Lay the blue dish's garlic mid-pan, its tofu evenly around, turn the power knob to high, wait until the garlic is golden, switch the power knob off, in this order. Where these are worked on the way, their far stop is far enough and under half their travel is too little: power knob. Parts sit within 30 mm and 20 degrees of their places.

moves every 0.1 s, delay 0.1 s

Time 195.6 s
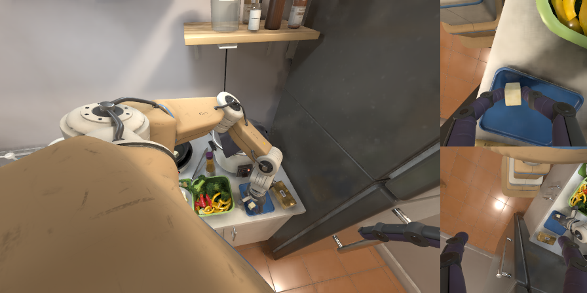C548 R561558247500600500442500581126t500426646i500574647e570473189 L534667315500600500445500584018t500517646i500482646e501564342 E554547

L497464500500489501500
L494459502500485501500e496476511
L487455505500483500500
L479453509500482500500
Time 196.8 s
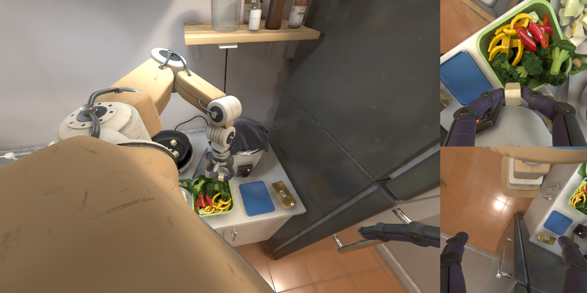C548 R562558247500600500442500581126t500426646i500574647e570473189 L497633333501600499404501527018t500517646i500482646e461541360 E554547

L453500523501483501500
L453500525501482501500
L453500526500482501500
L453501527500482501500
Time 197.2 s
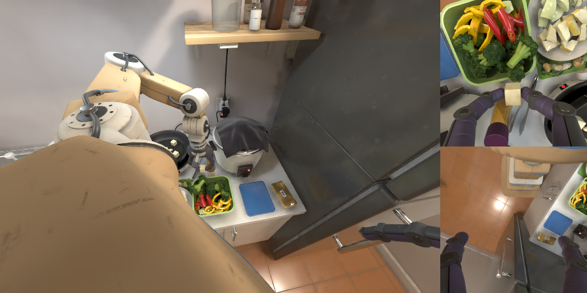C548 R562558247500600500442500581126t500426646i500574647e570473189 L477634344500600500400500501018t500517646i500482646e434541355 E554547

L455501527501483500500
L456501529501483500500
L457502529501482501500e474503478
L458503530501482501500
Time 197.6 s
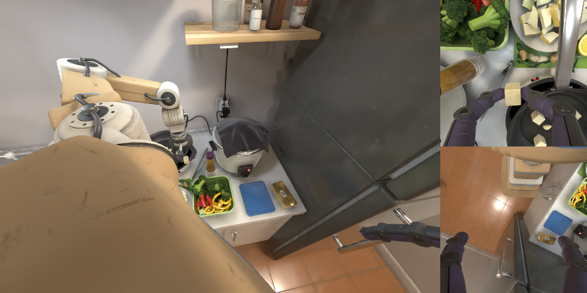C548 R562558247500600500442500581126t500426646i500574647e571473189 L458635357500600499403500475018t500517646i500482646e414541343 E554547

L458503531501483500500
L457503532501483500500
L459503533501483501500
L459503533501482501500
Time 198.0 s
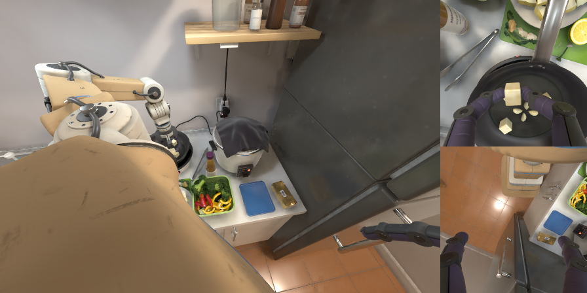C548 R562557247500600500442500581126t500426646i500574647e571473189 L439637371501600499413500450018t500517646i500482646e408541337 E554547

L460503534501482501500
L461504533501483501500
L460506533501482501500
L462509532501482501500
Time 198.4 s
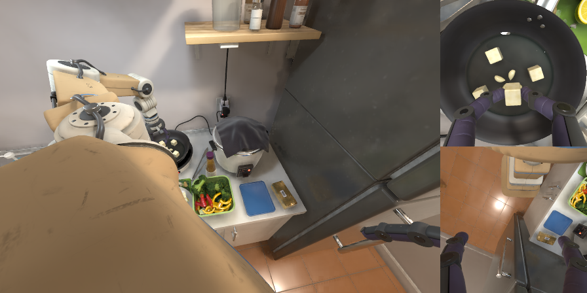C548 R562557247500600500442500581126t500426646i500574647e571473189 L422640386500600499430500429018t500517646i500482646e411541340 E554547

L471516525501482501500
L481524518502483501500
L491526508501488501500
L498523499501494500500
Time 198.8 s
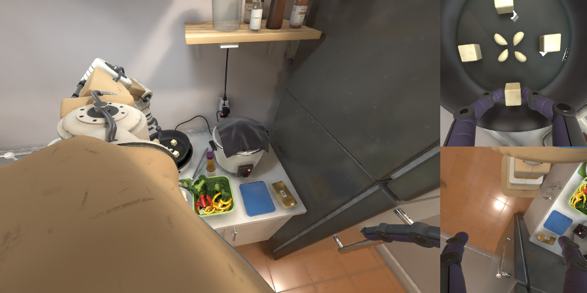C548 R562557247500600500442500581126t500426646i500574647e571473188 L410648396500600499450499413018t500517646i500482646e423545348 E554547

L501516496501497500500
L502510496
L502504497
hold
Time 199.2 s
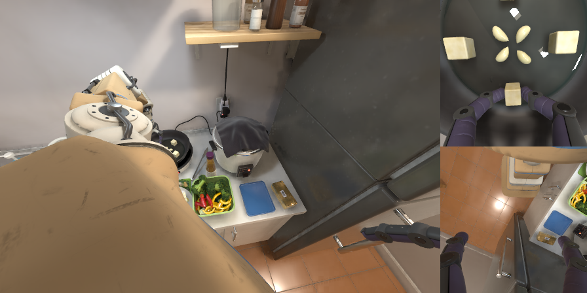C548 R562557247500600500442500581126t500426646i500574647e571473188 L410655396500600500453500412018t500517646i500482646e427549350 E554547

hold
Lt500497499i500504499
L500497498t500499500i500501500
Lt500501500i500499500
L500497498t500503500i500497500
Lt500505500i500495500
Lt500508500i500494500
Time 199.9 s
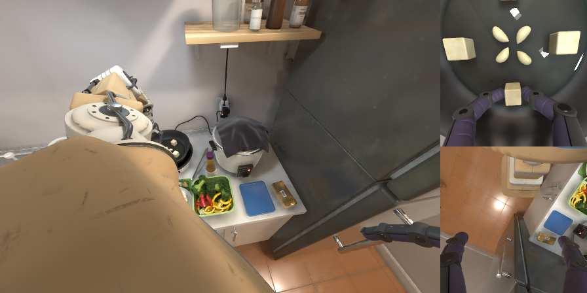C548 R562557247500600500442500581126t500426646i500574647e571473189 L410655396500600500453500412021t500518646i500481646e427549350 E554547

Lt500505500i500496500
hold
hold
L501497498
L501493498t500512500i500488500
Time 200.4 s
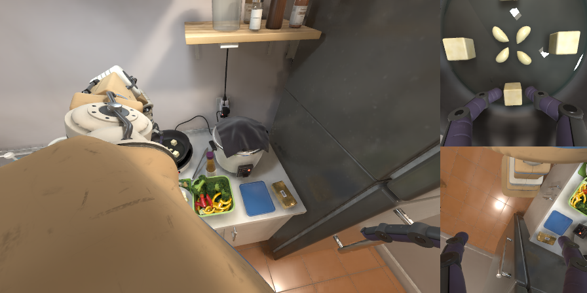C548 R562557247500600500442500581126t500426646i500574647e571473189 L410655396500600500453500412033t500525646i500475646e427549350 E554547

L500486498t500524500i500476500
L500478498500498500500t500533500i500466500
L501471498500496500500t500537500i500462500
L502463497500492500500t500527499i500472499
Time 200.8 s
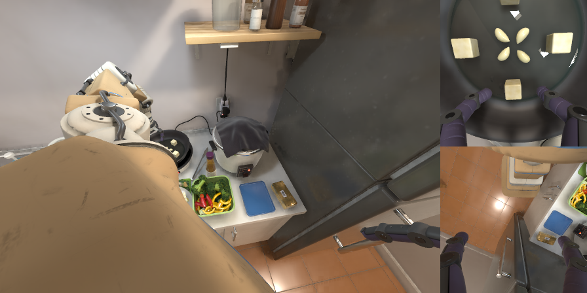C548 R562557247500600500442500581126t500426646i500574647e571473188 L410650396500600500454500411076t500548647i500455647e424546349 E554547

L505457493500488500500i500484499
L511458485499487500500e477488486
L519462476498487500500e477486481
L524470470499486500500e477487479
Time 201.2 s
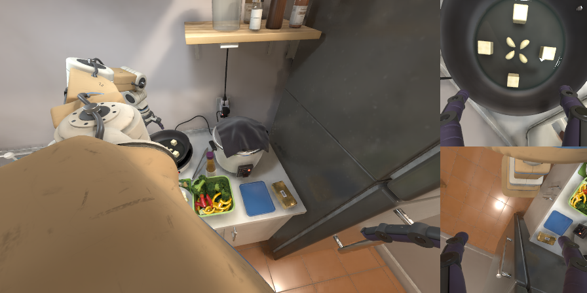C548 R562557247500600500442500581126t500426646i500574647e571473188 L413634393500600501468501405126t500574646i500426647e415541343 E554547

L529481467499486500500e482488482
L532488465499486500500e487486486
L533492463499486500500e491485489
L531494465499486499500e497485494
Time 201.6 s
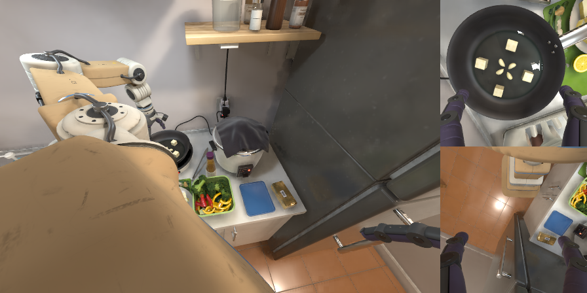C548 R562558247500600500442500581126t500426646i500574647e571473189 L424625381499600501488501401126t500575646i500426647e406535335 E554547

L529495467499486499500e498487496
L524496472499487499500
L519497478499490499500
L513498485499493499500
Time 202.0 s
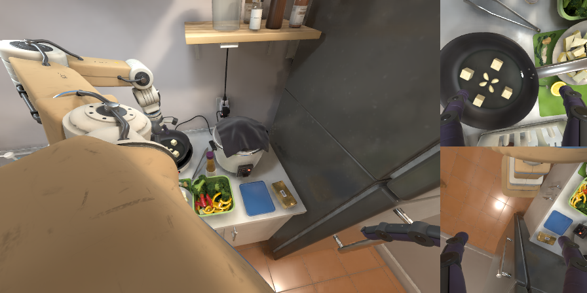C548 R562557247500600500442500581126t500426646i500574647e571473189 L436623368499600501508501400126t500575646i500426647e404530332 E554547

L506498492
hold
hold
hold
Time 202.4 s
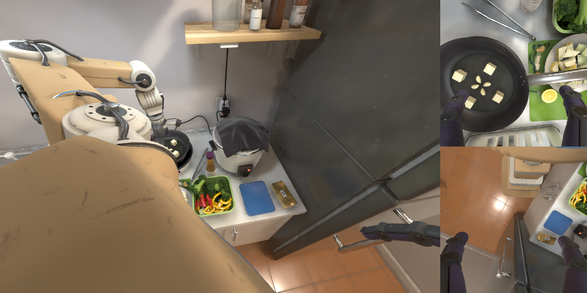C548 R562557247500600500442500581126t500426646i500574647e571473189 L440623364500600500514500401126t500575646i500426647e404530332 E554547

hold
hold
L500498498
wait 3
B500499506
B501498518
B502496530
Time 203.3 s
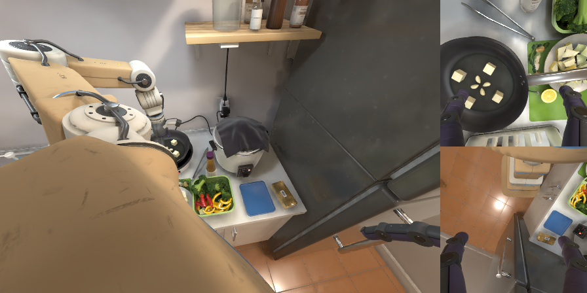C548 R562557247500600500442500581126t500426646i500574647e571473189 L440623364500600500514500401126t500575646i500426647e404530332 E554547

B503495541
B503493552
B503492560
B504491568
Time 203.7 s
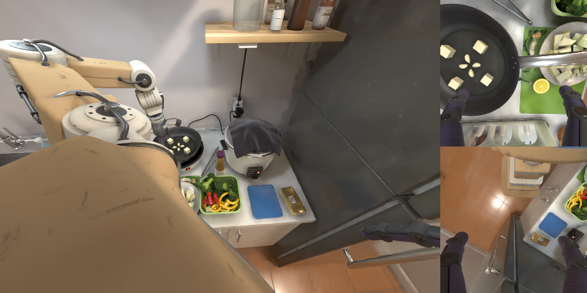C548 R562557247500600500442500581126t500426646i500574647e571473189 L440623364500600500514500401126t500575646i500426647e404530332 E554547

B505491572
B505491576
B505490577
B504490575
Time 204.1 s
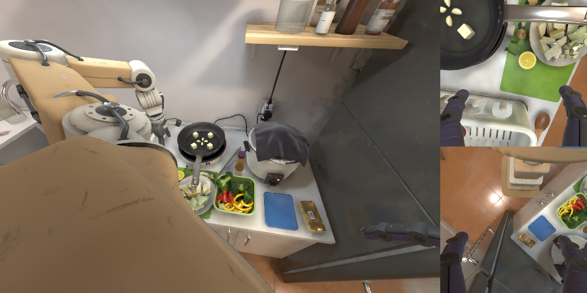C548 R562557248500600500442500581126t500426646i500574647e571473189 L440623364500600500514500401126t500575646i500426647e404530332 E554547

B504491574
B504492568
B504492561
B503493552
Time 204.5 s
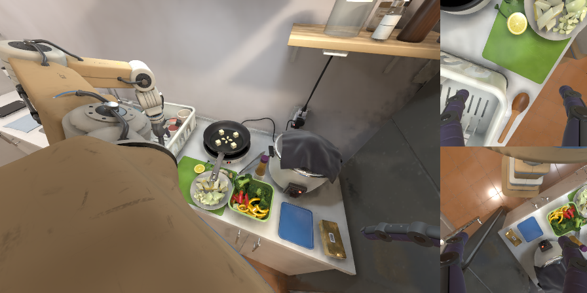C548 R562557247500600500442500581126t500426646i500574647e571473189 L440623364500600500514500401126t500575646i500426647e404530332 E554547

L501498498 B502495541
B502497527
B501498515
L500499499
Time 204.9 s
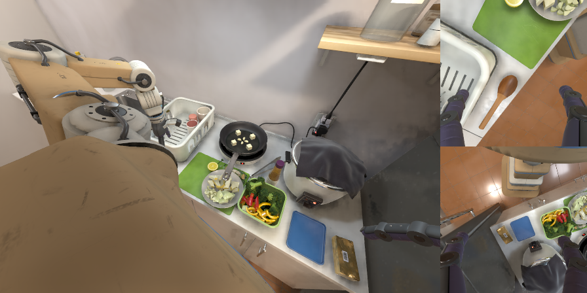C548 R562557248500600500442500581126t500426646i500574647e571473189 L440623364500600500514500401126t500575646i500426647e404530332 E554547

hold
hold
hold
L506500500502498497500
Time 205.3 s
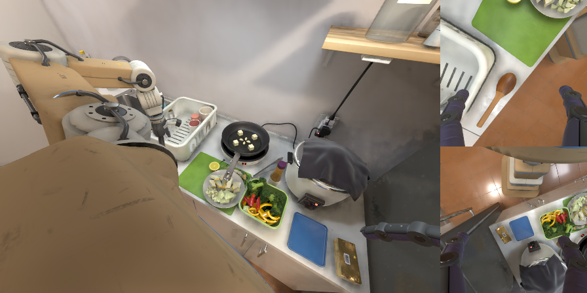C548 R562557247500600500442500581126t500426646i500574647e571473189 L440623364500600500514500401126t500575646i500426647e404530332 E554547

L512501501504496493500
L518502502505494489500
L524504504507492487500
L530505505508491486500
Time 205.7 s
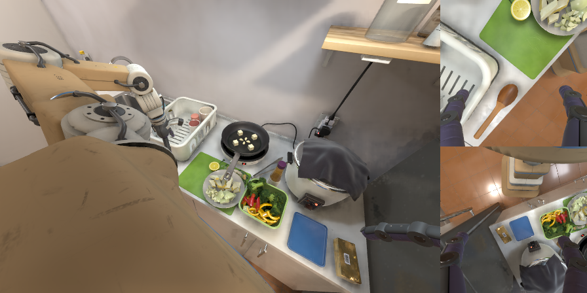C548 R562557247500600500442500581126t500426646i500574647e571473189 L446624366511599506521503402126t500575646i500426647e403530330 E554547

L535506507508491486500
L538506507509491486500
L538507507509491486500
L539509508510492486500
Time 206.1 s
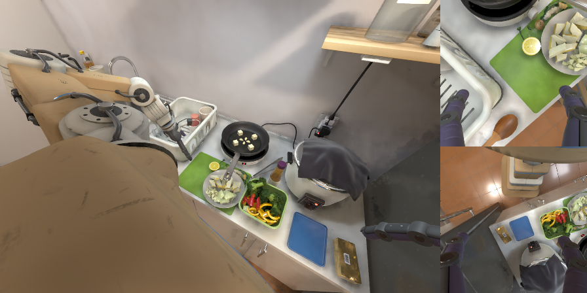C548 R562557248500600500442500581126t500426646i500574647e571473189 L462628370529594521535510407126t500575646i500426647e402533330 E554547

L538512508510492487500e507515511
L536516509511491486500
L532521509511491487500
L525525510511491488500
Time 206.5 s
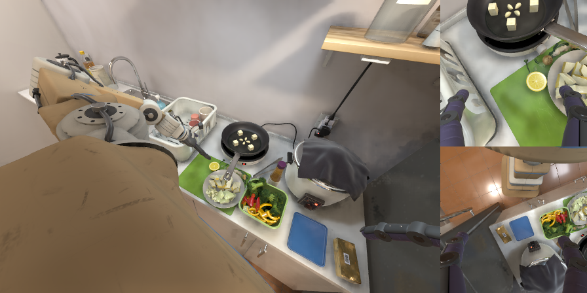C548 R562557248500600500442500581126t500426646i500574647e571473189 L479635375542582538549514414126t500575646i500426647e406539335 E554547

L519526510511492488500
L513526508510493490500e549522531
L509523506508495493500e541527521
L506519502
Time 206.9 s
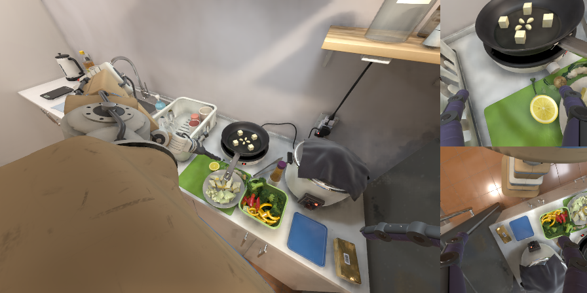C548 R562557247500600500442500581126t500426646i500574647e570473189 L486646380548570553561517422126t500575646i500426647e423546348 E554547

L504513502502499498500
L502507500
L501501499
hold
